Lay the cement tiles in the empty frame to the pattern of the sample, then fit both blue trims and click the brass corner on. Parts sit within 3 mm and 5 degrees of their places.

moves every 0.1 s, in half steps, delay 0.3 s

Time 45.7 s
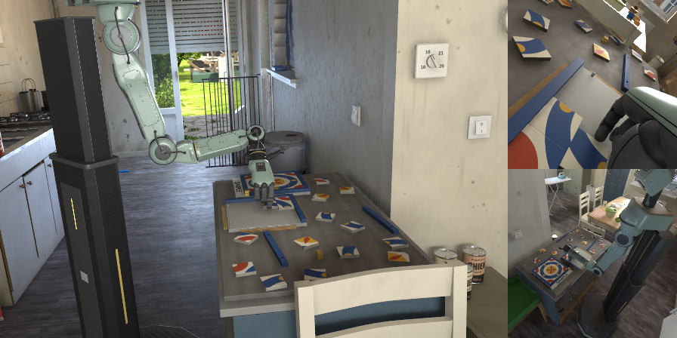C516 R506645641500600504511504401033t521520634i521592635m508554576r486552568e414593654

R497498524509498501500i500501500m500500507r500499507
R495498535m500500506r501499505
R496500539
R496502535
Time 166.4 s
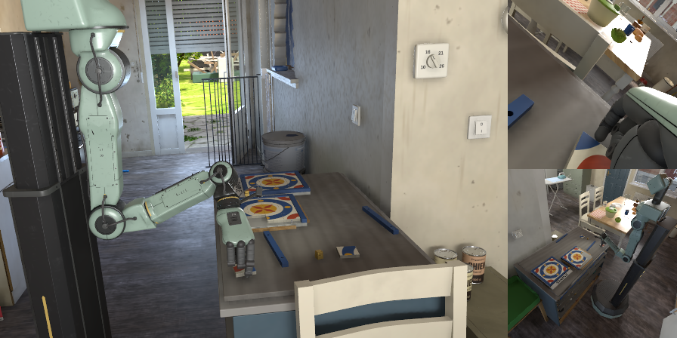C516 R488649529500600499525499403035t520519635i520593637m508552590r486548580e395616549

Rt499502503i500495502m500500496r500500497
Rt499505502i501492500r500500496
Rm500500496
R500510500t499507498i501492497m500500496r500500497
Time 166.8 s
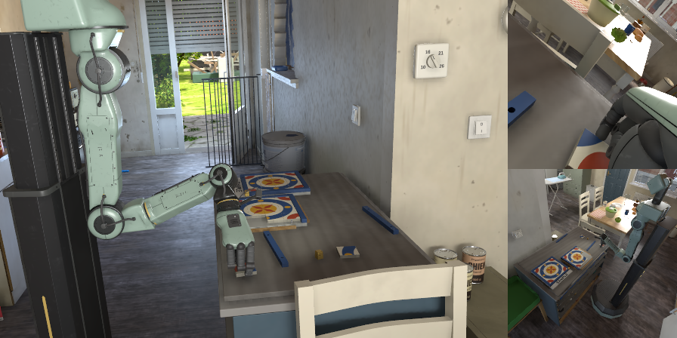C516 R488650529500600499524499403031t522522631i521592633m508552589r486548579e394616549

Rm500500496r500500497
hold
R498506501t500507500m500500496r500501497
R498490501
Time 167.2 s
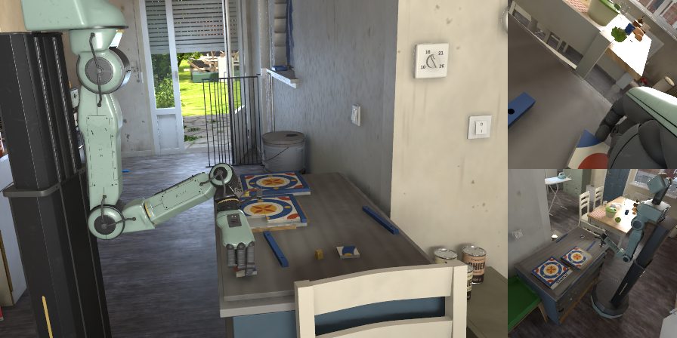C516 R488650529500600499524499403031t521522631i521591632m508552583r486549574e394616549

R499472503i501493499m500500496r500501497
R502456512500494500500
R500450527500484500500m500501498r500501497
R501452554500470500500
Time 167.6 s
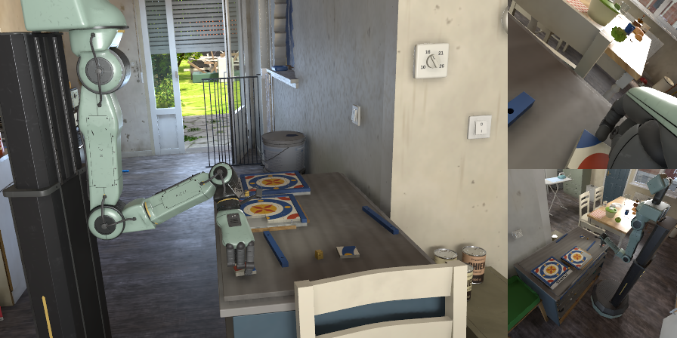C516 R488649529500600499524499403031t521521632i521590632m508553579r486550571e394616549

R500460580501458502500
R500476599503448501500m500501499r500501499
R500492611503440501500
R500500618503438501500
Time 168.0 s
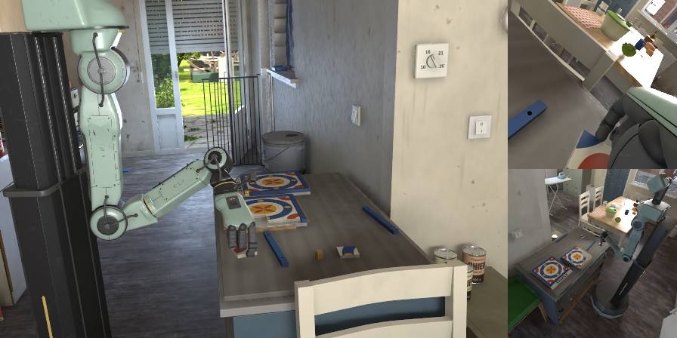C516 R488638538500600499540499408032t521521632i522590632m508553576r486551568e395616549

R501502620503436501500
R502502619503436501500
R502500619504436499500
R501500620504436499500
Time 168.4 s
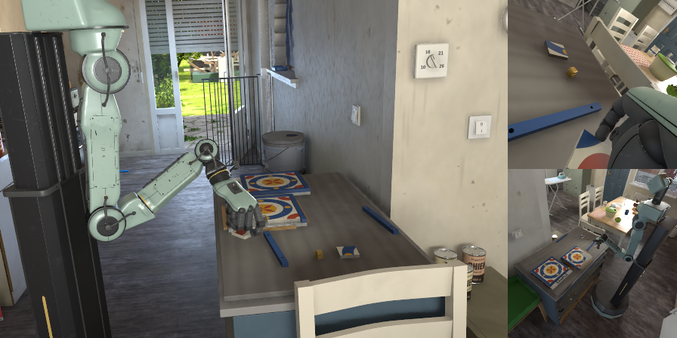C516 R488636562500600499575499434032t521521632i522590632m508554576r486551568e393616545

R500502618503438501500
R501510607503444501500
R502516592504452501500
R502518565504464501500
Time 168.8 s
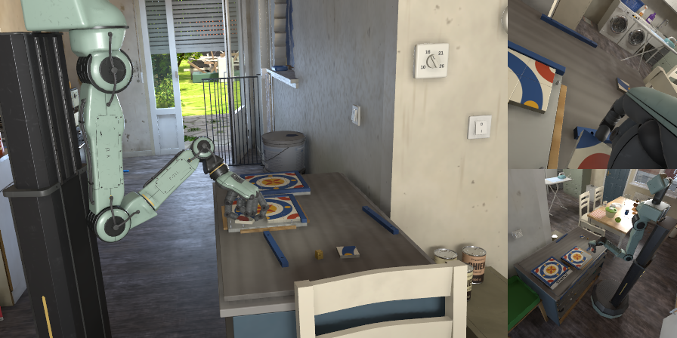C516 R489637588500600498597499477032t521521632i522590632m508554576r486551568e396616544

R500516538503478501500
R499510517502490499500
hold
hold
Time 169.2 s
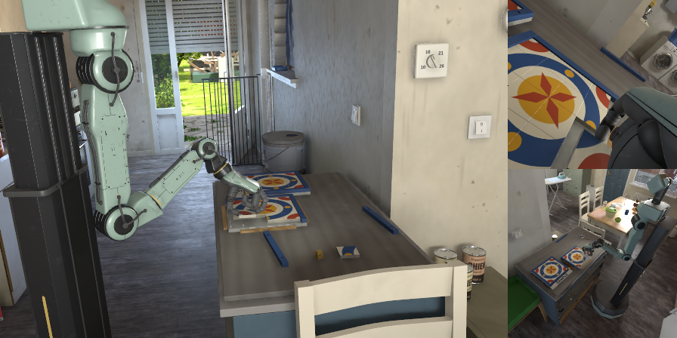C516 R489640605500600499600500508032t521521632i522590632m508554576r486551568e400617546

hold
R502514499501500504500
R503528501502502506500
R501528502
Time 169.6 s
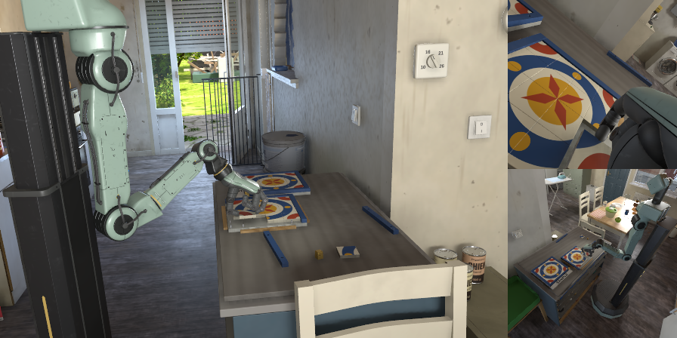C516 R489641606500600499599500511032t521521632i522590632m508554576r486551568e400617546

R498520501
R499510503
R499504504498500501500t500506499i500495499
R499498504t500502500i500498500
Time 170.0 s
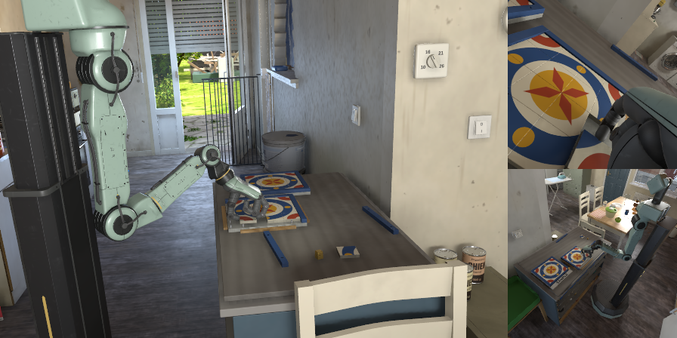C516 R489646607497600500599503510032t521521632i522590632m508554576r486551568e400617546

R501494502t500500501i500500501
R501492502t500499502i500500502
R500492500501500502500t499499502i500501502
R503490495500498513500t500499503i500501503
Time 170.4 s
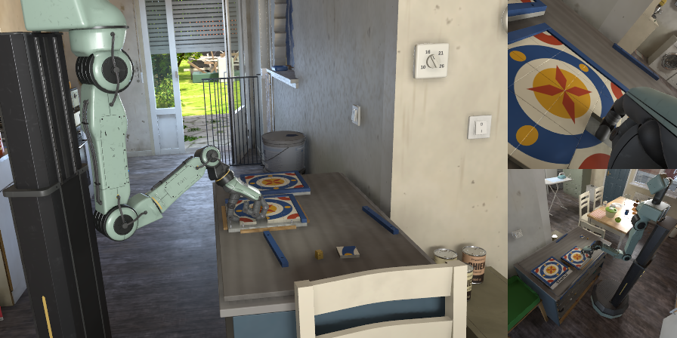C516 R489646607497600499599503510033t520521633i521591633m508554576r486551568e400617546

R504488492497498522500t500498503i499503504m500499502r500499502
R501490496496500520500m500499505r500498504
R496494499499500515500m500498508r500498507
R485498499t500499501m500499509r500498507
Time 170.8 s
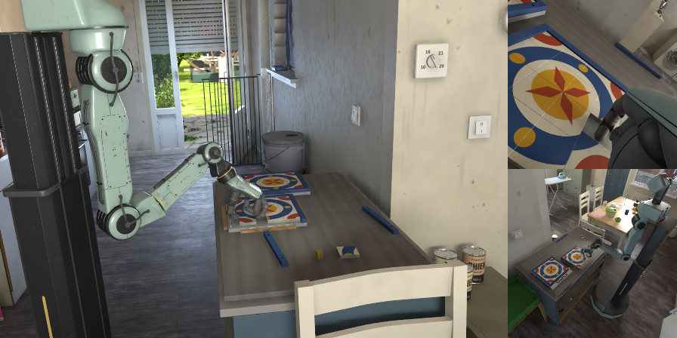C516 R489644606491600499599509511035t520519636i521593636m508554576r486551568e402617548

R476498497m500500507r500499506
R476500497
R479500498r500500502
R485500499
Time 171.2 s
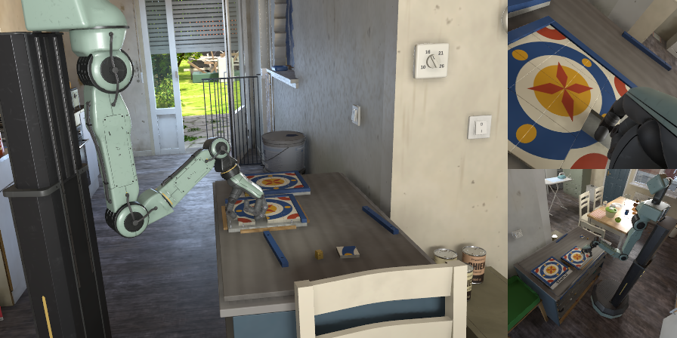C516 R486643606482598498598518511037t520518638i520595639m508552585r486549576e406617552

R491500499
hold
R498500501
hold
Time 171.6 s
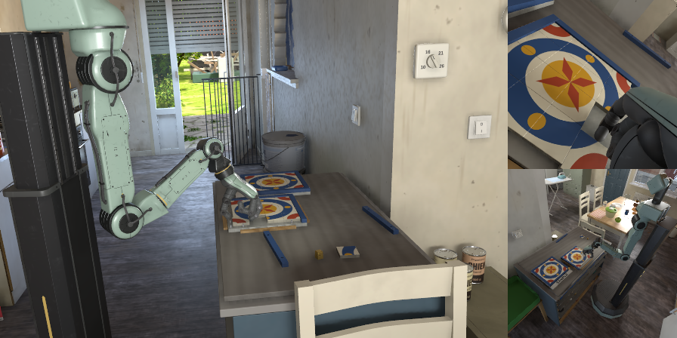C516 R482643606482598498598518511037t520517638i520595639m508553588r486548578e403617549

hold
R504488501
R508476499m500500501
R517470493500500494500r500500501
R524472482500500487500m500500501
